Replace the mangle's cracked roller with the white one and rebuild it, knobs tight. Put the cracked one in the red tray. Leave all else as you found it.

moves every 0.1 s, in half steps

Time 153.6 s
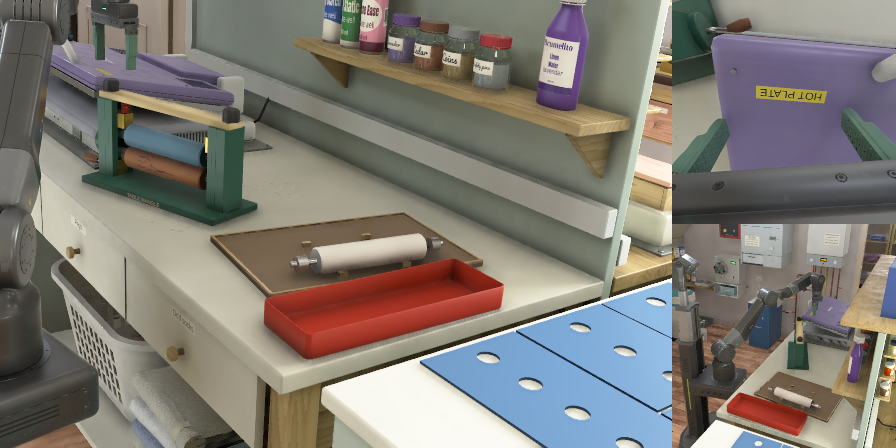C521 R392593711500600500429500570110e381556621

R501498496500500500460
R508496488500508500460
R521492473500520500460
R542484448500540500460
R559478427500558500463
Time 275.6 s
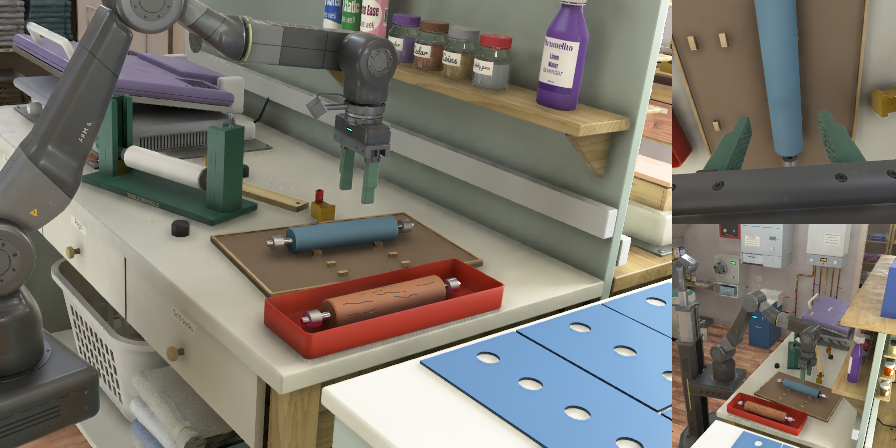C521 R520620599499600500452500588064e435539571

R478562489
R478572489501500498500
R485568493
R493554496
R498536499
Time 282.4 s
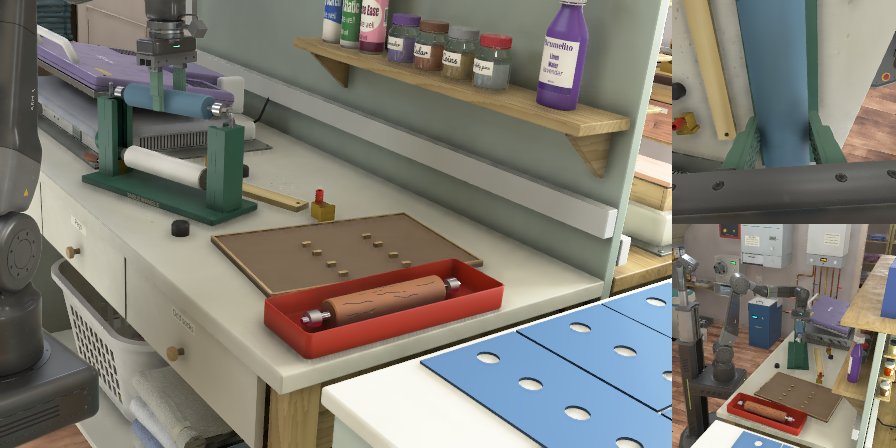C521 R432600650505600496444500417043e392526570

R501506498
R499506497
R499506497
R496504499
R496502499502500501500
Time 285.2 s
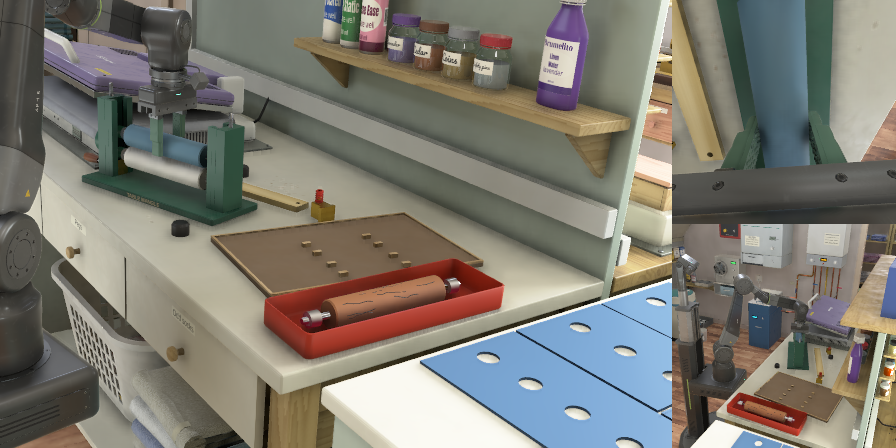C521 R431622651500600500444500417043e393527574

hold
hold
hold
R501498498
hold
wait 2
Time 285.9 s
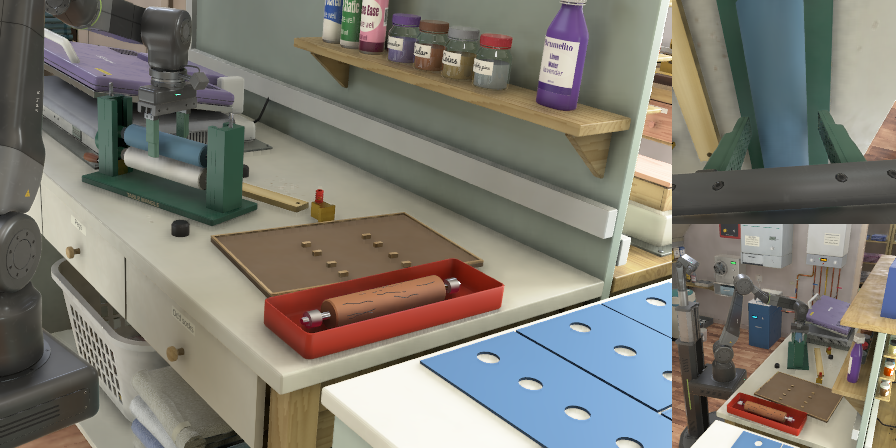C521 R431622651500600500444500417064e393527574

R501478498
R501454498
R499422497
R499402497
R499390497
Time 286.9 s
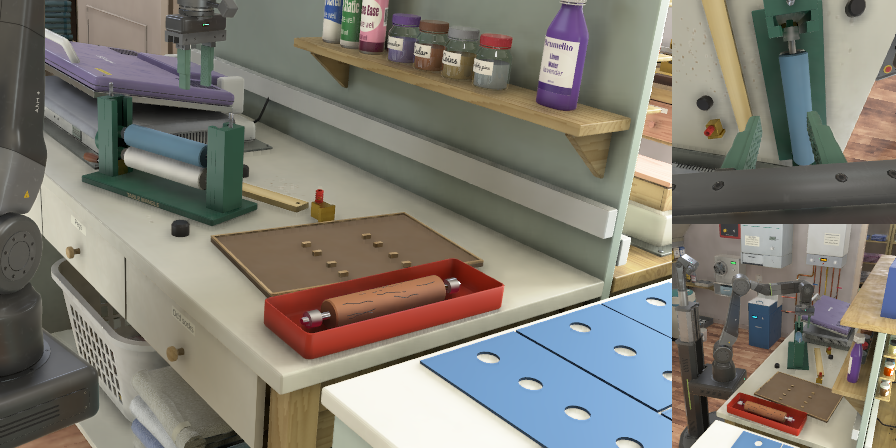C521 R448588648500600500439500421043e396526570

R621516478500514500500
R619526477500514500500
R614538478500514500500
R610548479501514498500
R603562481501512498500
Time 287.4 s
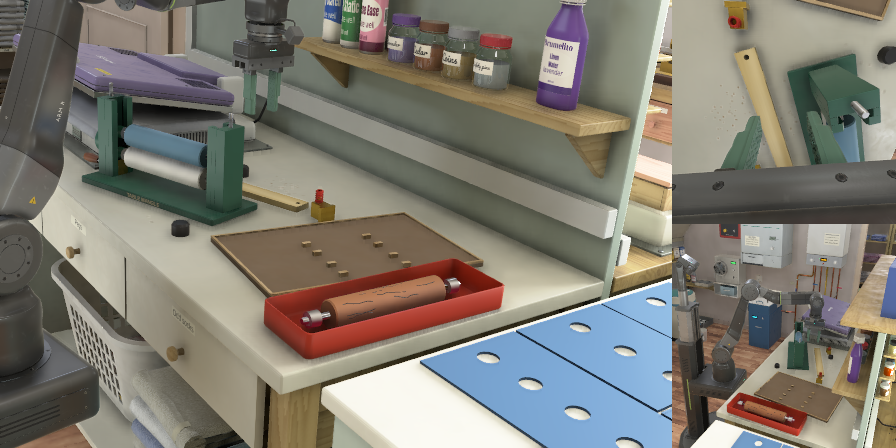C521 R478598643500600500429500429043e410531578

R596572483501510498500
R592580483501512498500
R586582481499512497500
R575586482498510499500
R563584487500508500500
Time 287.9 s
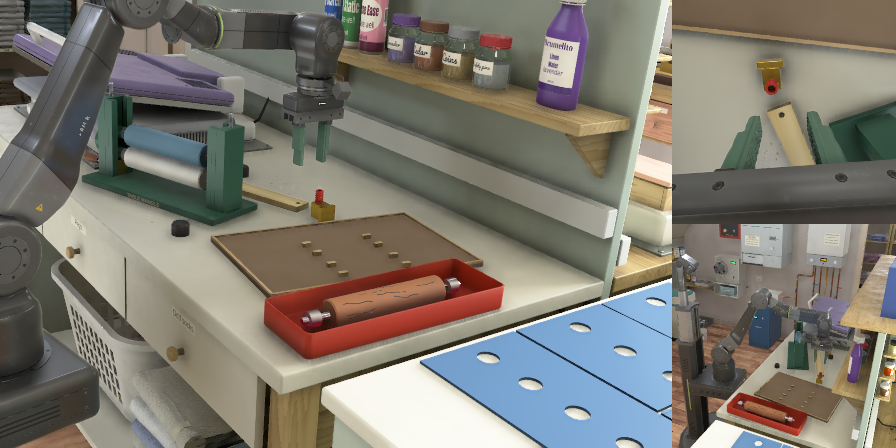C521 R501620639499600499423499437043e426540586

R538570493
R514548496
R501524498
hold
hold
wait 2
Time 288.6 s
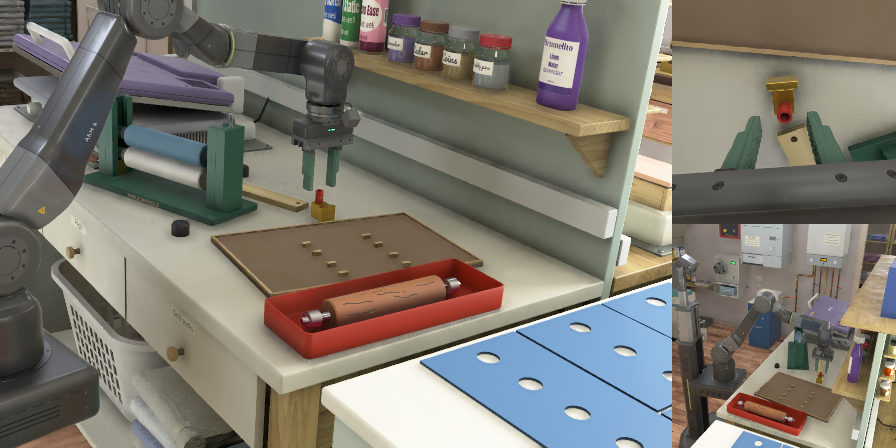C521 R505629638500600500422500438043e431544589

hold
R498498499
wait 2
R498518499
R497540497
R497550497
R499544497
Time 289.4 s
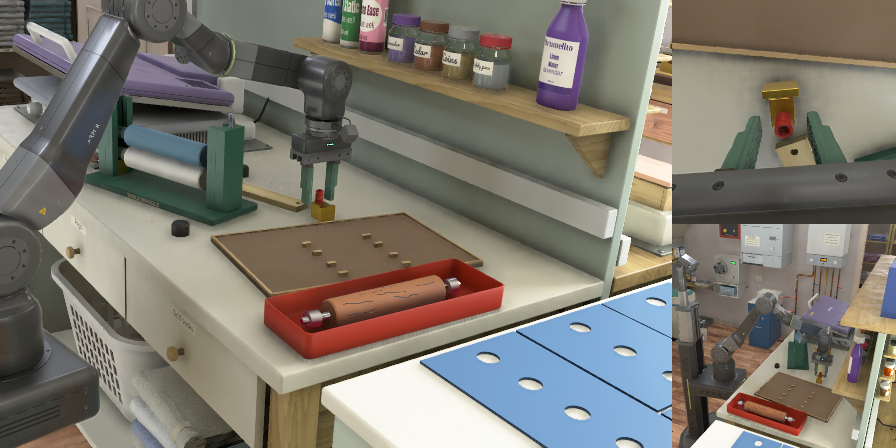C521 R505638638500600500422500438043e433545590

R498530499
R498514499
R498504499
hold
R499500497500500500460
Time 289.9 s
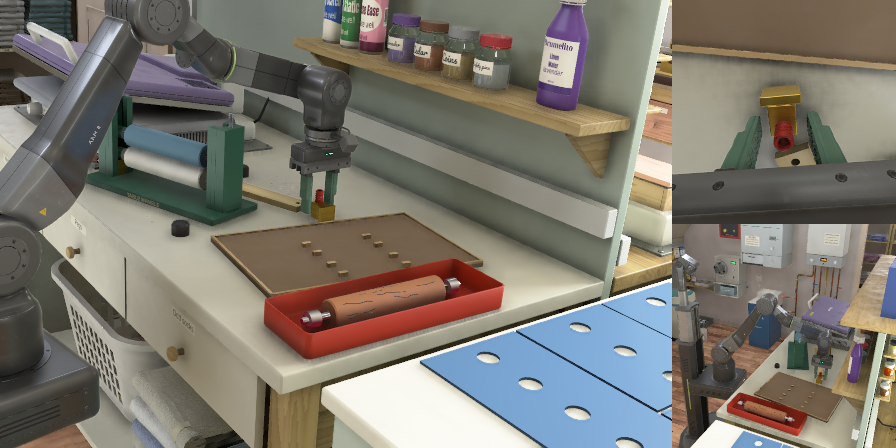C521 R505641638500600500422500438043e434546591

R499498497500500500460
R498498499500500500460
R500498500500500500463
hold
hold
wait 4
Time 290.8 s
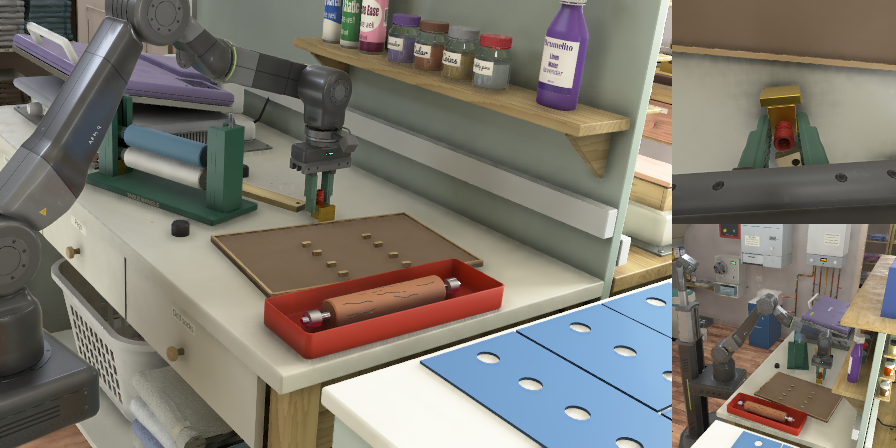C521 R505641638500600500422500438023e434547591

R498478499
R498452499
R499418497
R497394497
R486380498501498498500
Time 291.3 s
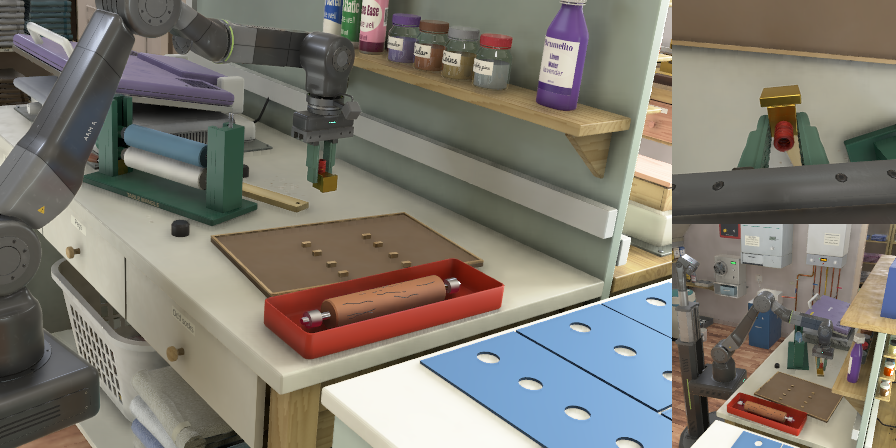C521 R505623638500600500422500437023e431543588

R469382498501494498500
R442394496500490500500
R422406496500486500500
R409414496500486500500
R405416495499484502500
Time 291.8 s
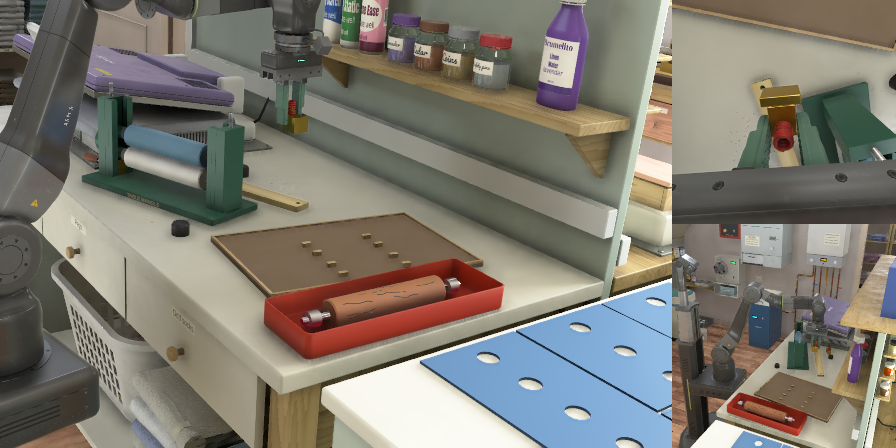C521 R487597637501600500429501430023e417533579

R403424494499484502500
R397434494500482500500
R389450493500482500500
R389472493500482500500
R414512493500486500500
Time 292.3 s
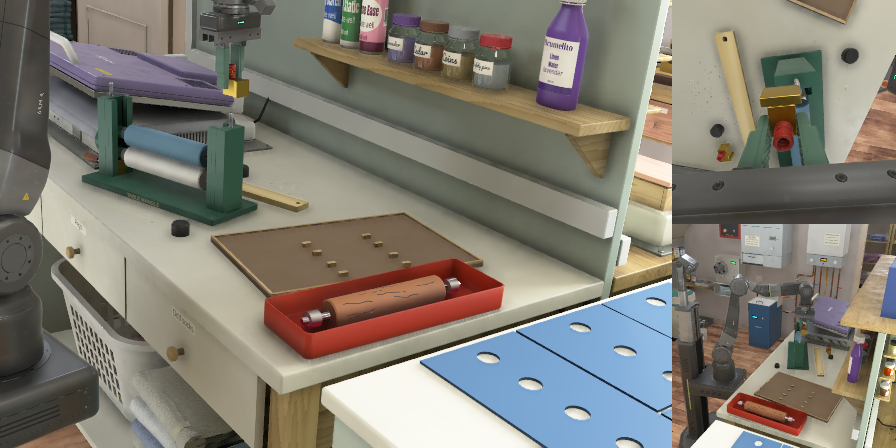C521 R459585636501600500441501419023e399526567

R445546495499492502500
R473558498499496502500
R492550499
R498530499
R501514498
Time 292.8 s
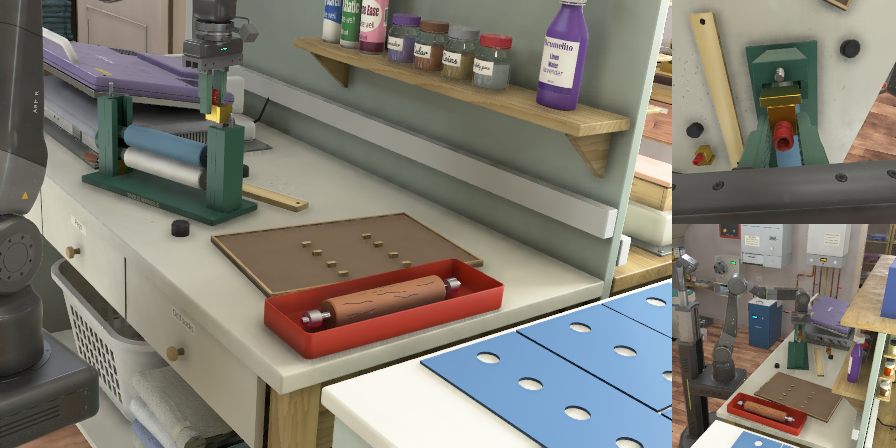C521 R454597636500600500444500417023e396525564

R499504497
hold
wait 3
R501498498
R501500498
R501504498
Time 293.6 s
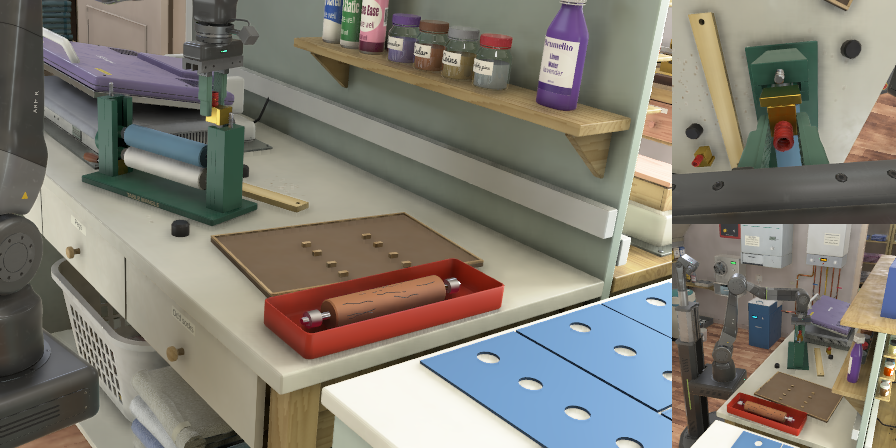C521 R454597635500600500444500417023e397525564

R499506497
R499506497
R499504497
hold
hold
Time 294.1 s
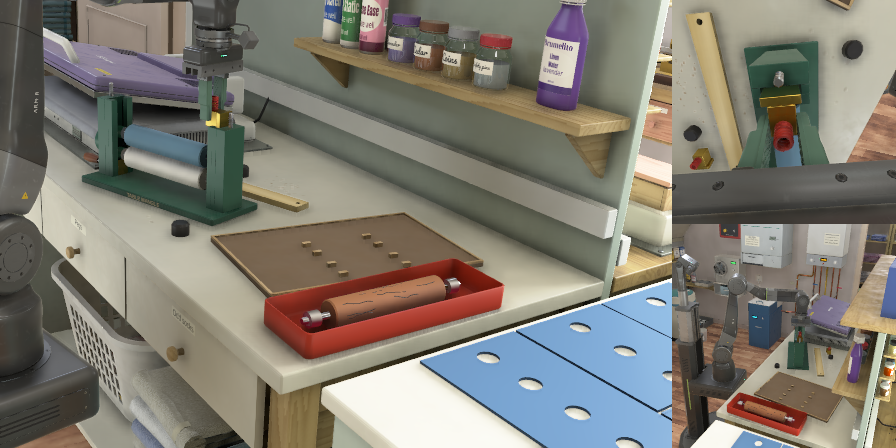C521 R454599635500600500444500417023e397525564

hold
R499512497
R499528497
R501536498
R501536498
R498534499
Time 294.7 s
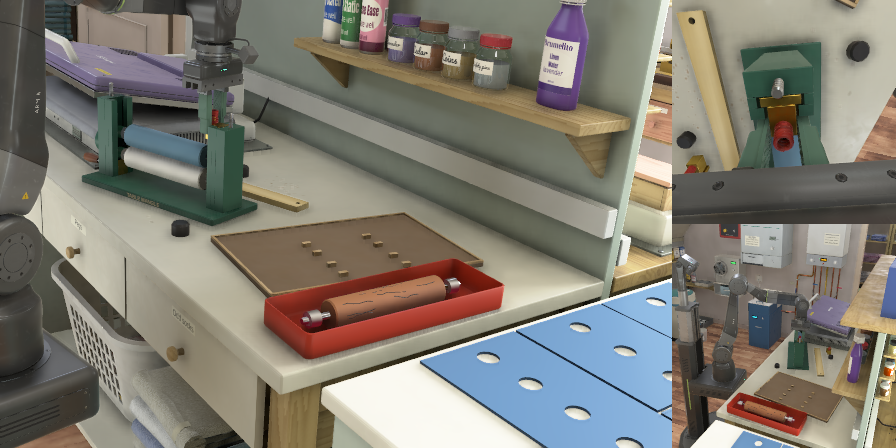C521 R454606635500600500444500417023e397525566

R498530499
R499520497
R499512497
R499504497
hold
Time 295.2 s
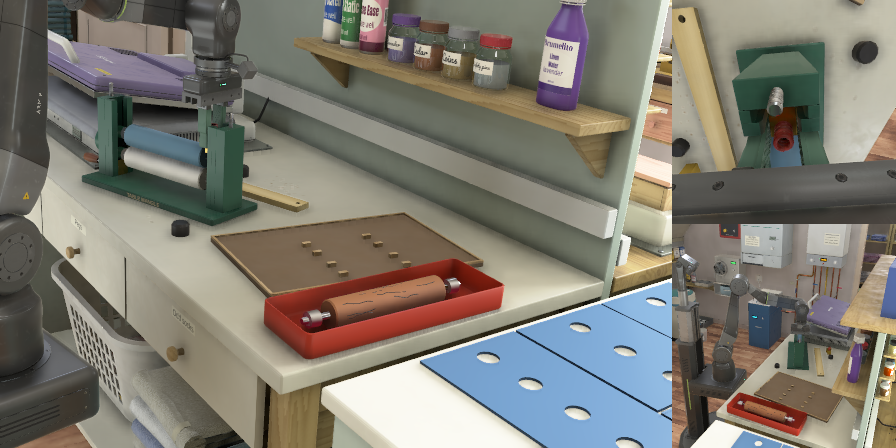C521 R454612635500600500444500417023e398526567

hold
R501498498500500500519
hold
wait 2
R498500499
hold
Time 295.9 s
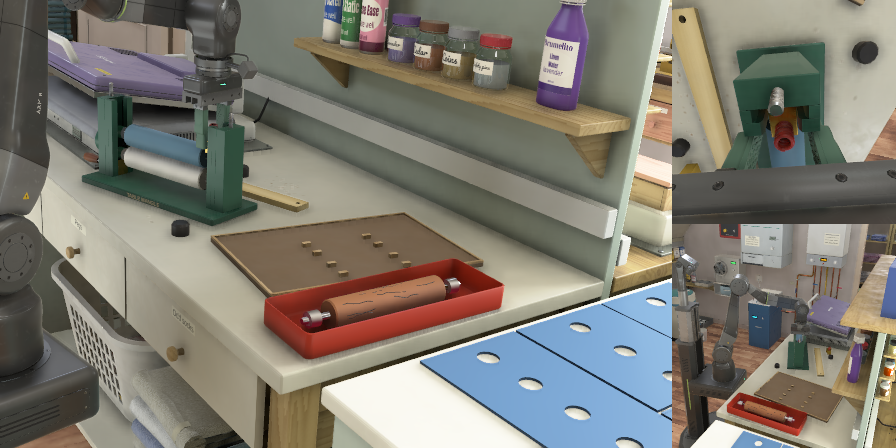C521 R454612635500600500444500417042e398526567

hold
hold
R499476497
R499450497
R499420497
R499402504
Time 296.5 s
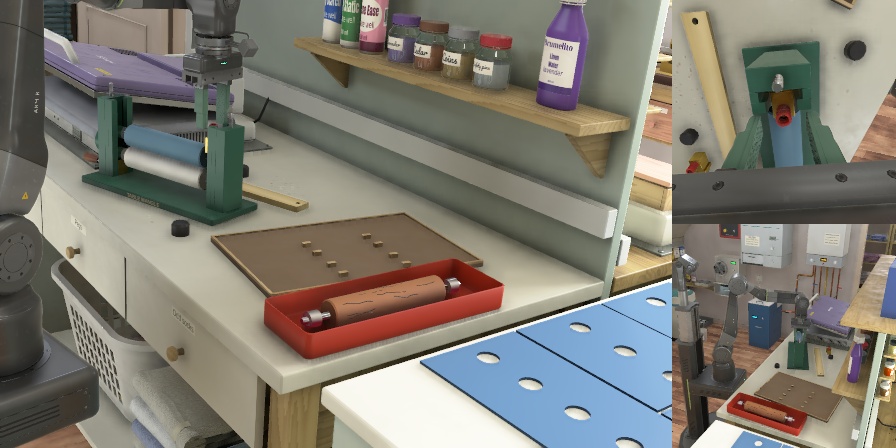C521 R454600635500600500444500417042e397525565

R498410531
R498436565
R496478597
R496512616
R495540620
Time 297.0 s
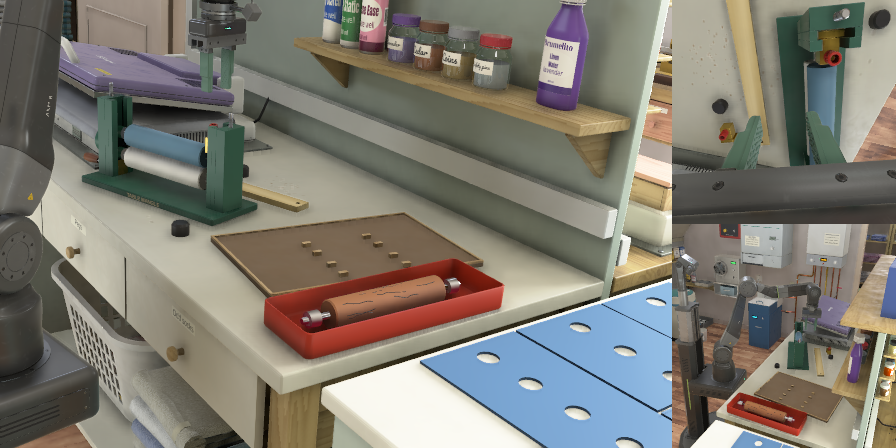C521 R453591657500600500444500417042e401529578

R495556614
R495570606
R497578602
R496582597
R495584595
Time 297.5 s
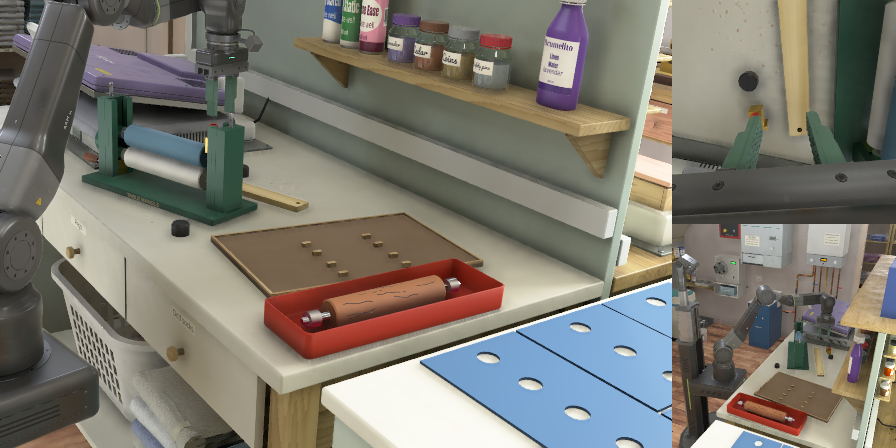C521 R452611685500600499444499417042e406543603

R497584587
R498584573
R499572544
R499552516
R500526500
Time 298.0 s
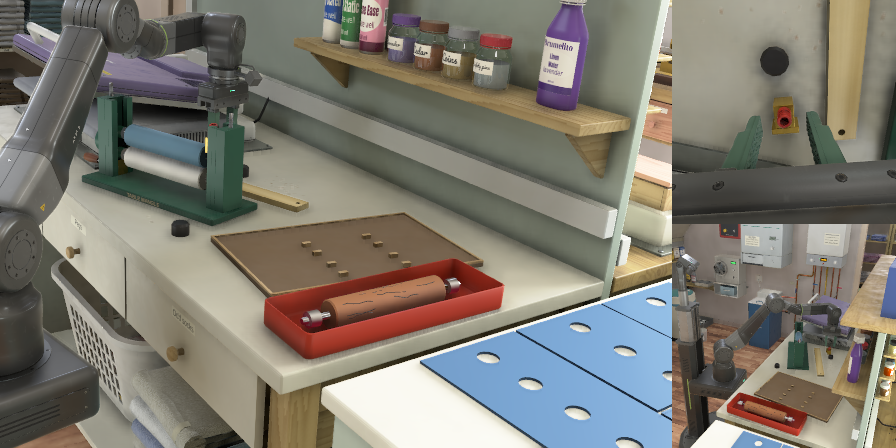C521 R452629699500600500444500417042e409556618

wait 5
R501498496
hold
hold
hold
R501518498
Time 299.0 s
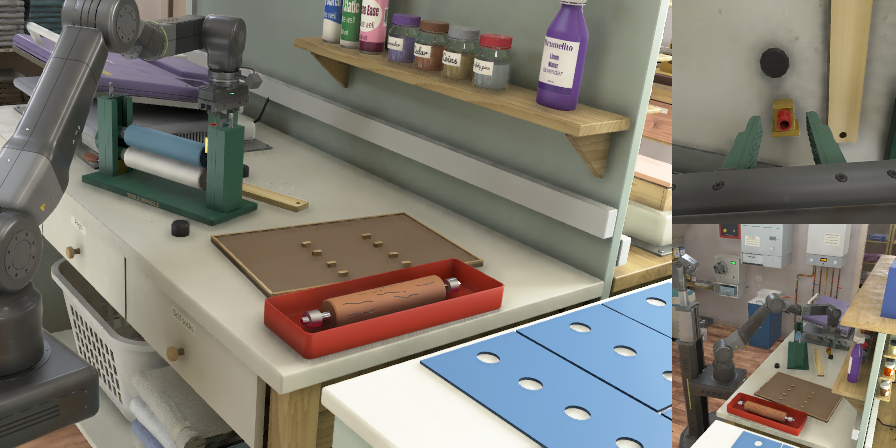C521 R452630699500600500444500417042e409556618

R501538498
R501548498
R499540497
R499528496
R499514496
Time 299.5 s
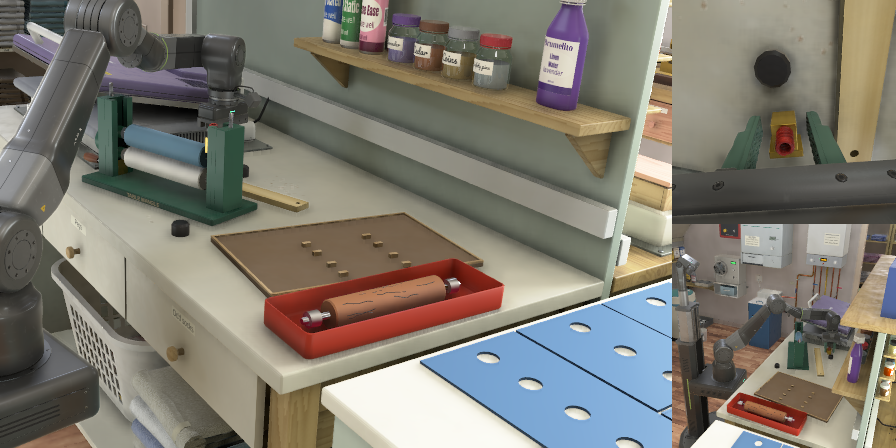C521 R452640699500600500444500417042e409558620

R501506498
R501500498
hold
R499496496500500500460
R499498497500500500460
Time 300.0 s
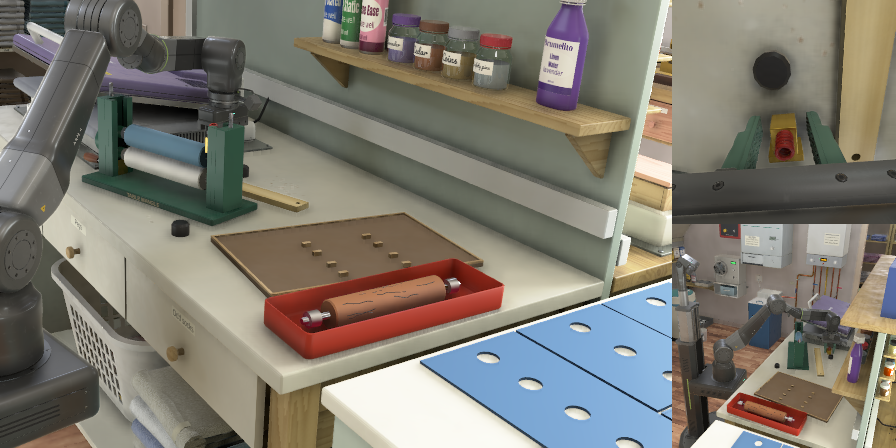C521 R452641699500600500444500417041e410558620

R501498498500500500460
R501498498500500500470
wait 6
R501478498
R499452496
R490418491
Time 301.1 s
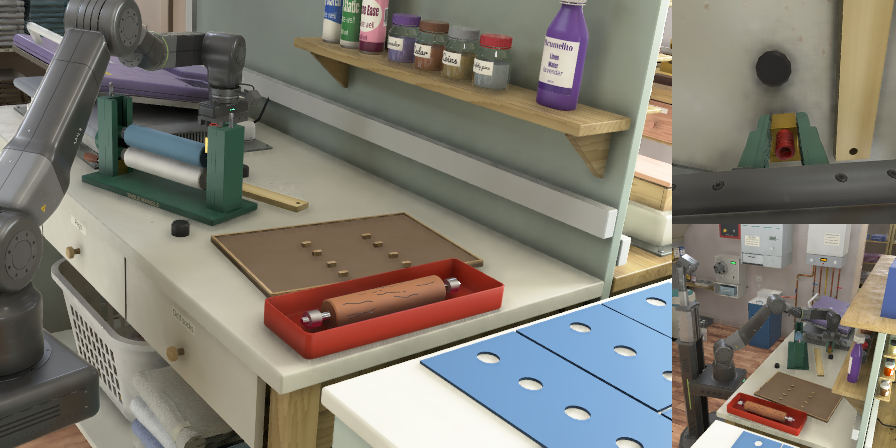C521 R452637699500600499444500417023e409558619

R478396482
R460392468
R445400457
R434406449
R431408446
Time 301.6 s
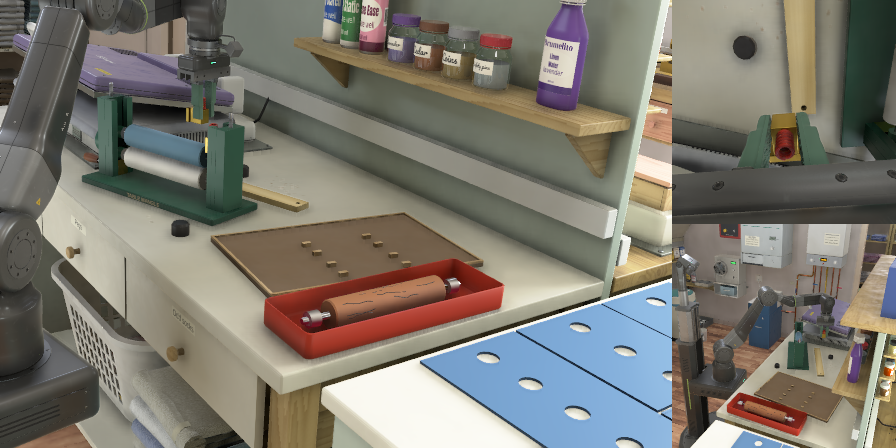C521 R440611691500600500444500417023e401545607

R430410444
R428416443
R422430437
R413448432
R411470431
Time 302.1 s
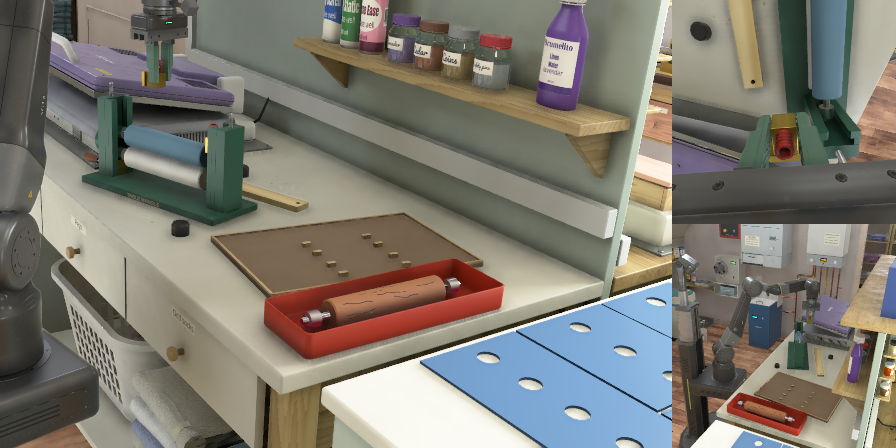C521 R420592675500600500444500417023e391532587

R419492438
R448518458
R480534483
R499530497
R501516498
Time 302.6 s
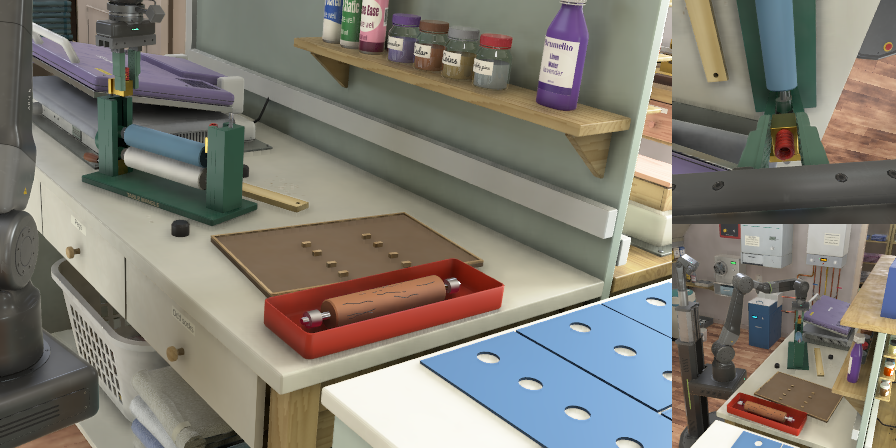C521 R409596666500600499444500417023e387528577

hold
hold
R501496498
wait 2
R501498496
R501500496
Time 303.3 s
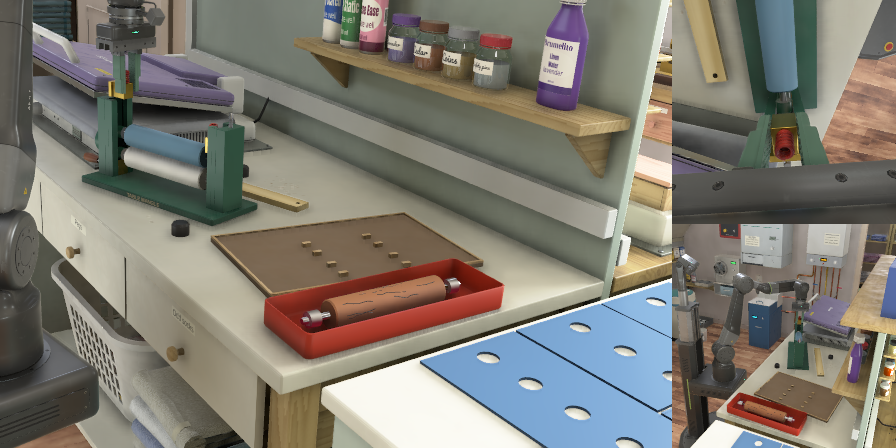C521 R409597666500600500444500417023e387528577

R501502498
R501504498
R501506498
R501506496
hold
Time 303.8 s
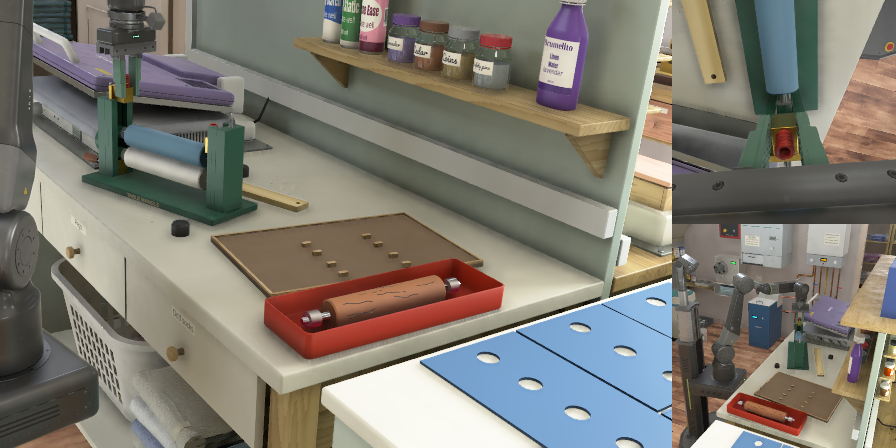C521 R409599666500600500444500417023e387528577

hold
hold
R501512498
R501526498
R501536496
R501536496
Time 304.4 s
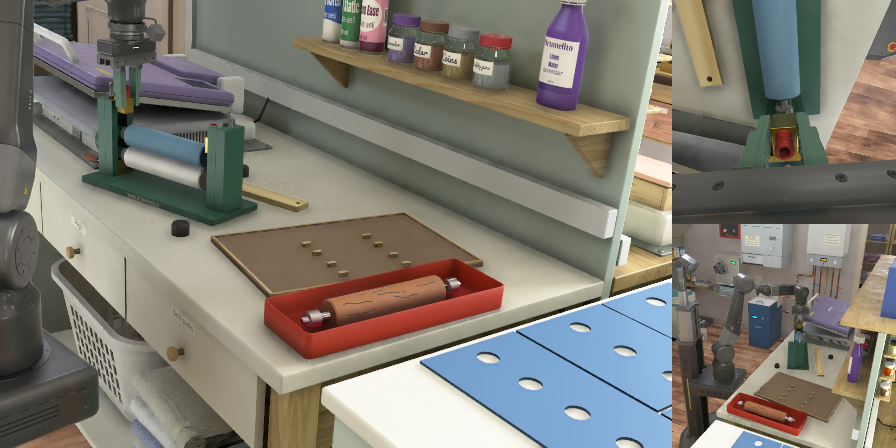C521 R409605666500600500444500417023e387528578

R501534496
R501530498
R501522498
R501512496
hold
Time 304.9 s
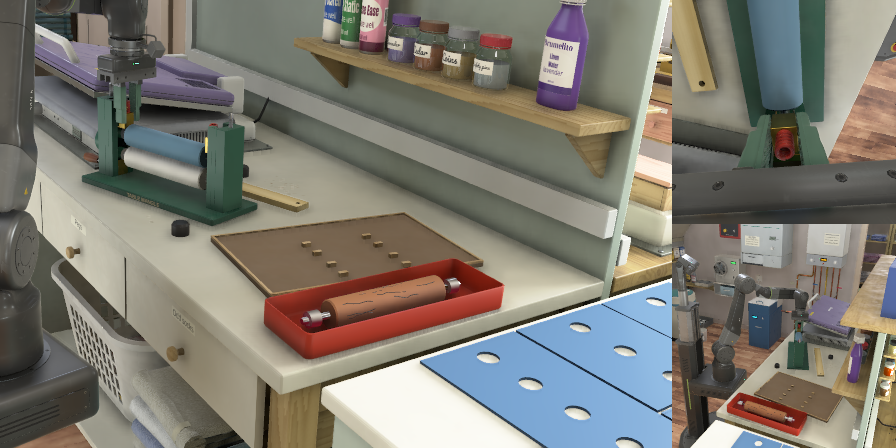C521 R409612666500600500444500417023e387529580

hold
hold
R501498496500500500519
hold
hold
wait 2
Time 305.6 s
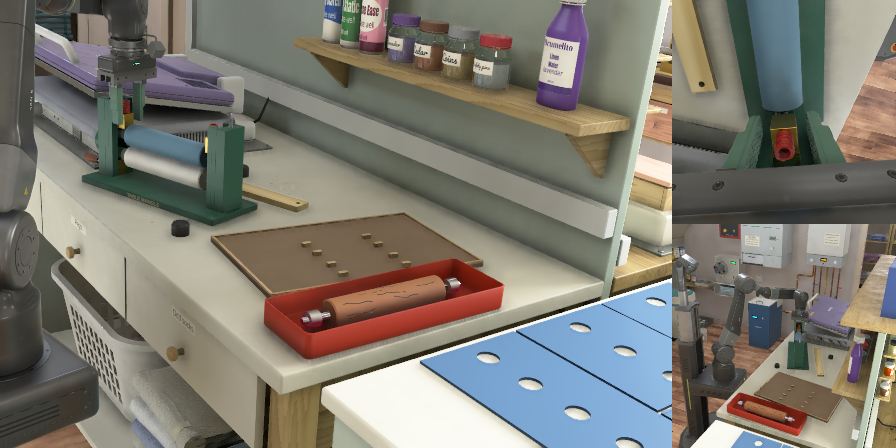C521 R409612666500600500444500417042e387529580

hold
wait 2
R499480497
R499456497
R501428498
R504412499
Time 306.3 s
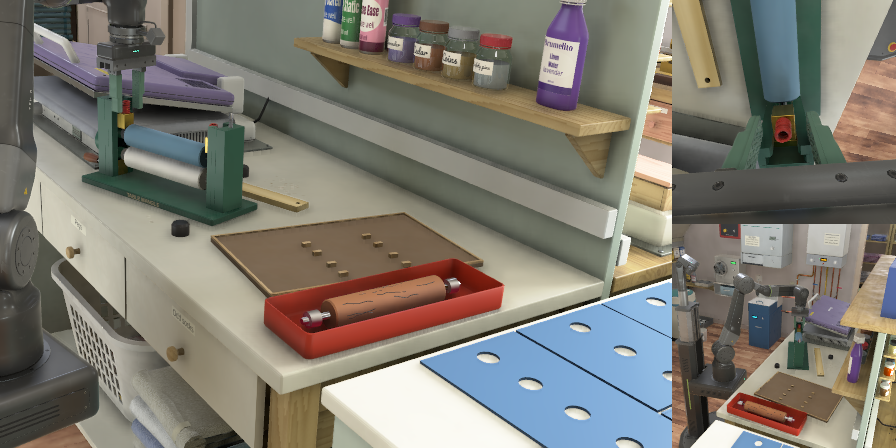C521 R409603666500600500444500417042e387528578

R522412505
R543428510500500500517
R574472520
R594516526
R598552528
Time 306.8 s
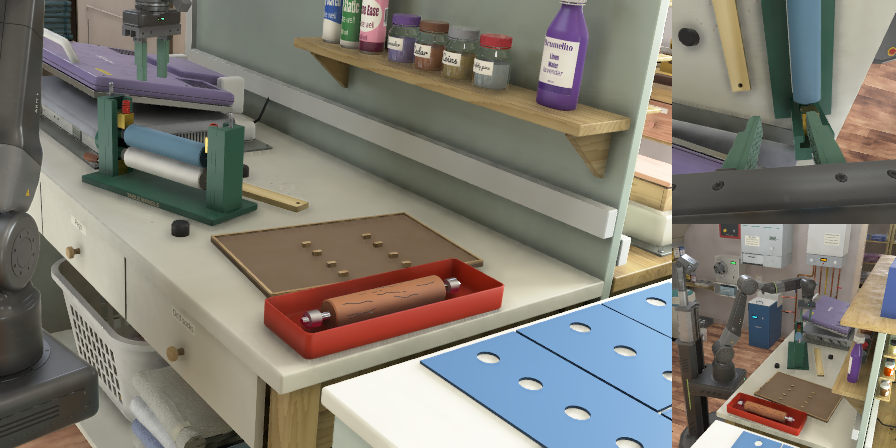C521 R423591671500600500444500417046e392530584

R589570524
R581580522
R577582521
R568584518
R555582513
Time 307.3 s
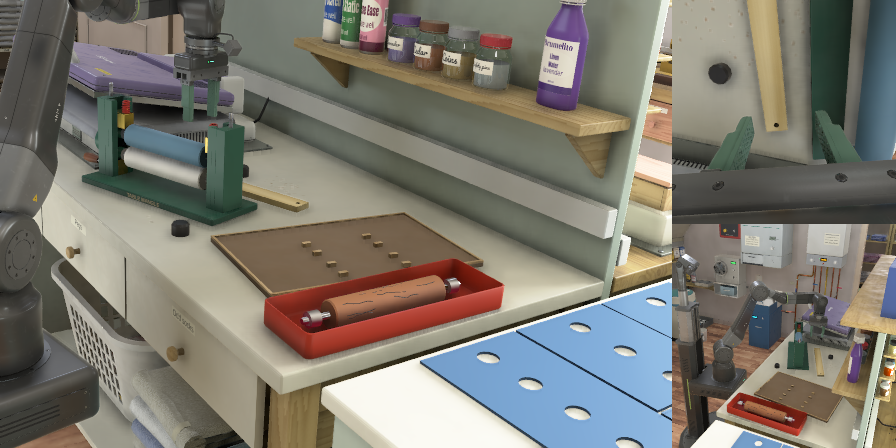C521 R444612677500600499444499417059e402538597

R532566506
R512546502
R503522499
hold
hold
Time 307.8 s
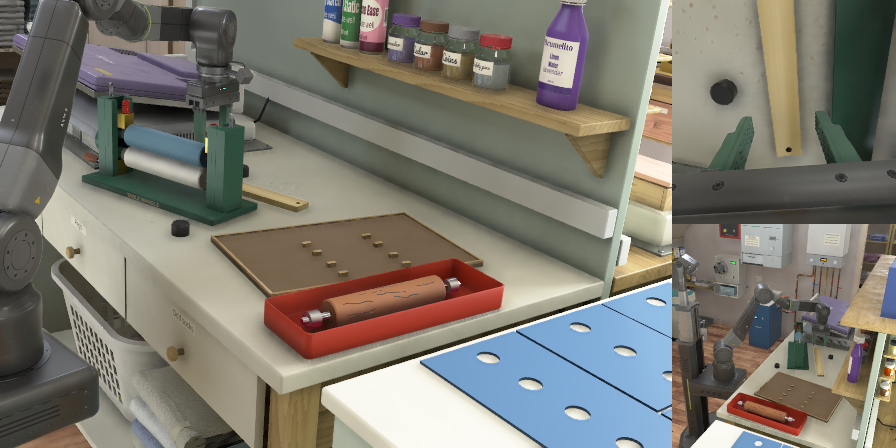C521 R449623678500600500444500417059e405541601

hold
R509510490
R523524482
R539540471
R549550465
R553554460
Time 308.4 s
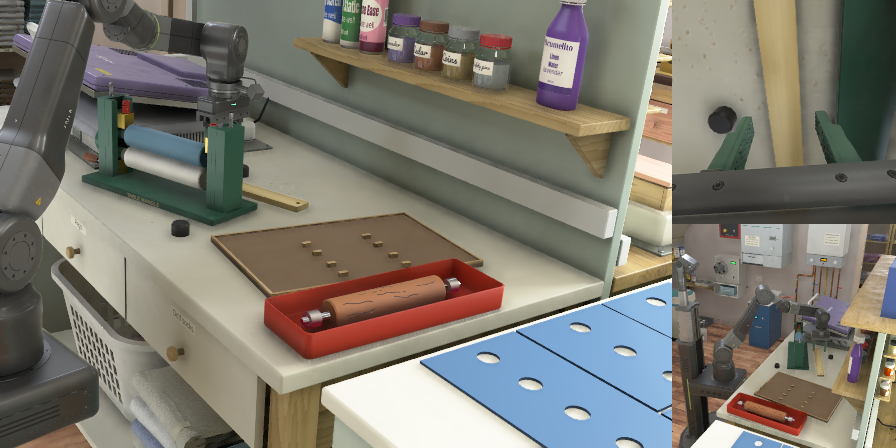C521 R456631674500600500444500417059e409542600

R548554463
R531546476
R514536490
R501522496
R499512497
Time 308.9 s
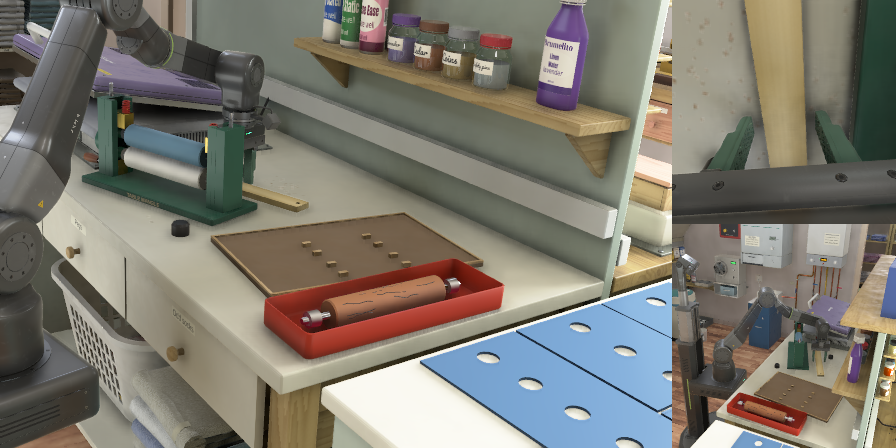C521 R463643669500600500444500417059e413544602

hold
R501500498
R501498498502500501460
R501498498502500501460
R499498497500500500460
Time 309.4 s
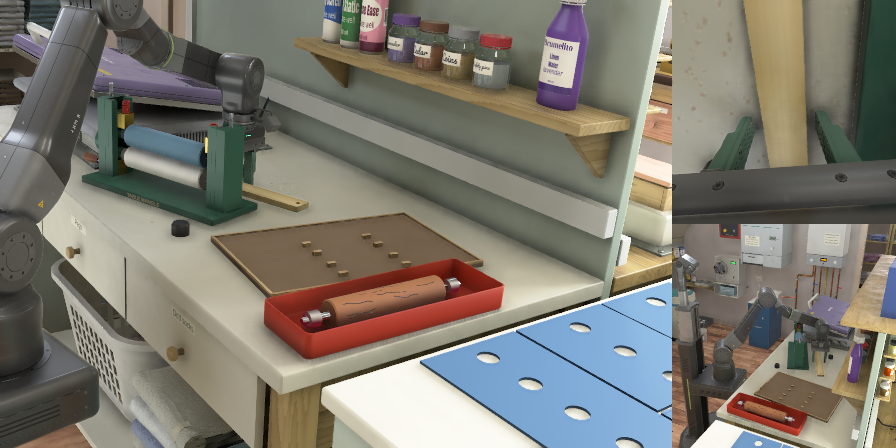C521 R464643669500600500444500417059e413544602

hold
R499498497500500500461
hold
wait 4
R501476498
R499450497
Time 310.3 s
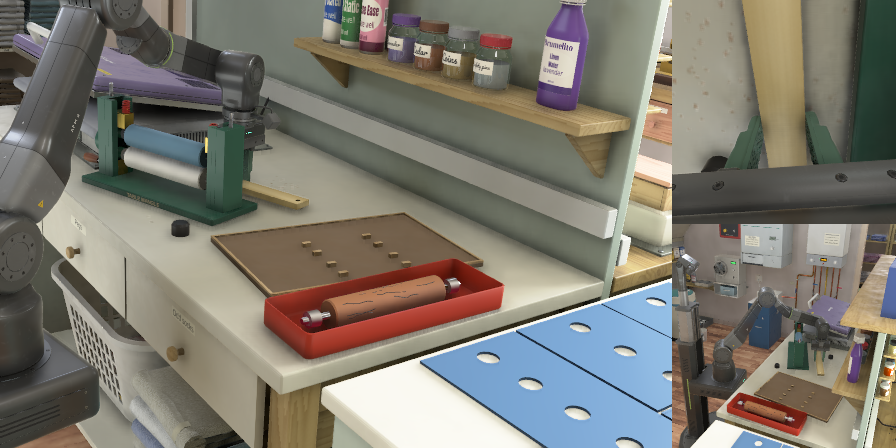C521 R464640669500600500444500417039e413544601

R491416495
R483392488
R468382481
R454384473
R447386470
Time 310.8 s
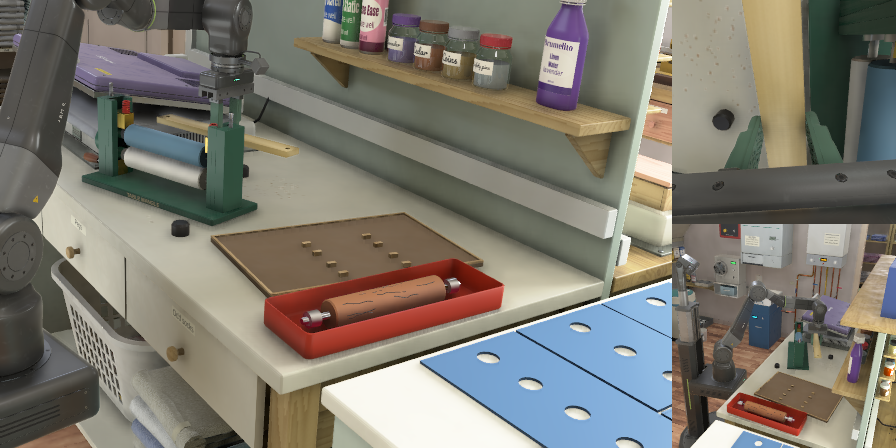C521 R456612664500600500444500417039e406536590

R445388468
R441392466500500500500
R436398463
R420424453
R413456449
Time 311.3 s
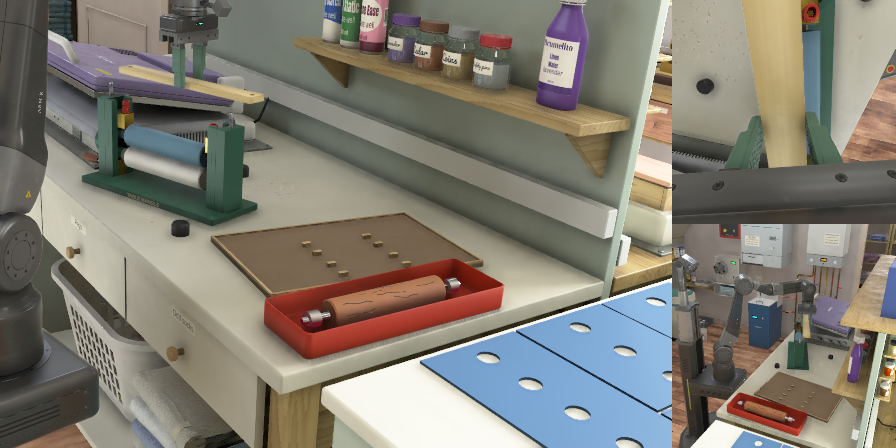C521 R438588654500600501444501417039e395527574

R436498463
R470528482
R493534496
R500518500
hold
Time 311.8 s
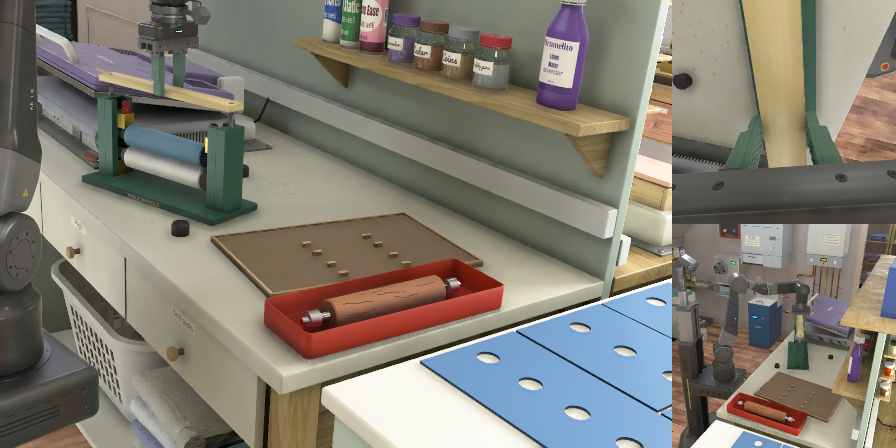C521 R432593651500600500444500417039e392525567

R501500498
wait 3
R499500497
R501502498
R501504498
R501506498
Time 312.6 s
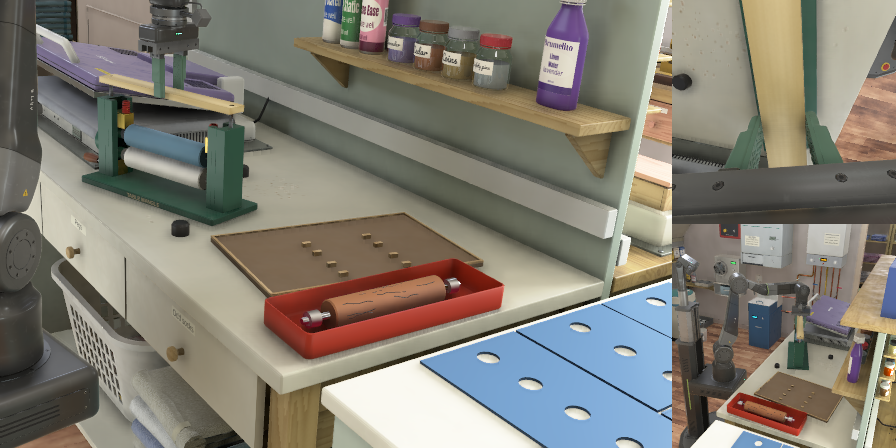C521 R432594651500600500444500417039e392525568

R499508497
R499508497
hold
hold
hold
R501508498
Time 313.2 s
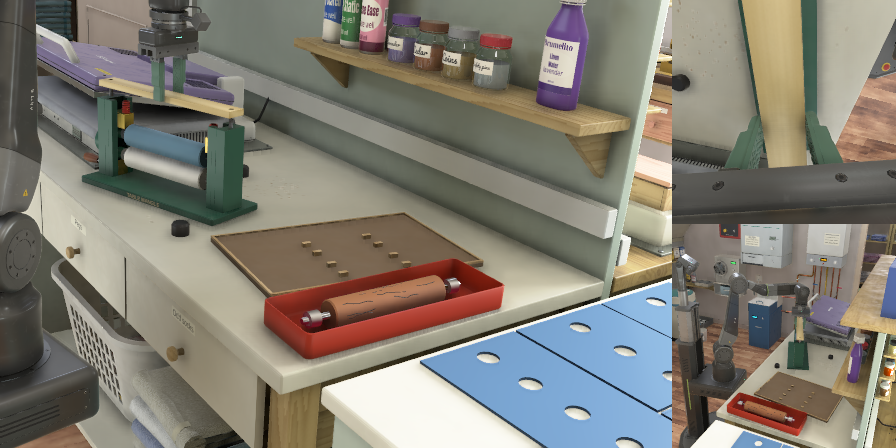C521 R432595651500600500444500417039e392525568

R501520498
R501522498
R499516497
R499512497
R501508498
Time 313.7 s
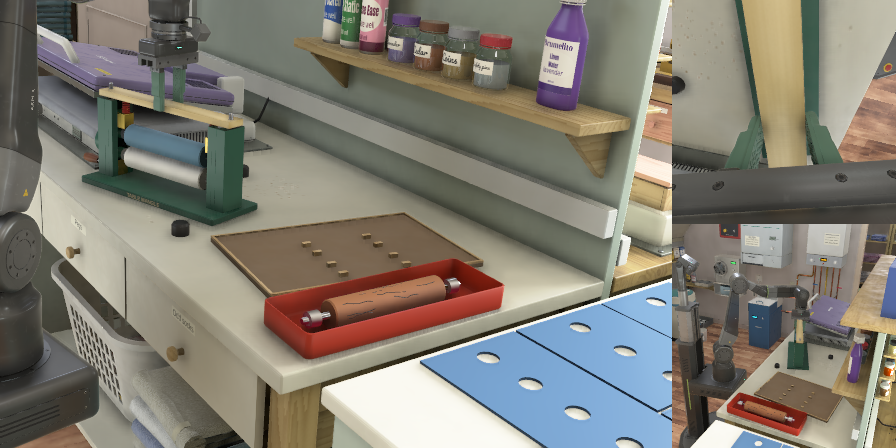C521 R432600651500600500444500417039e392525568

hold
R501500498
hold
hold
R499500497500500500521
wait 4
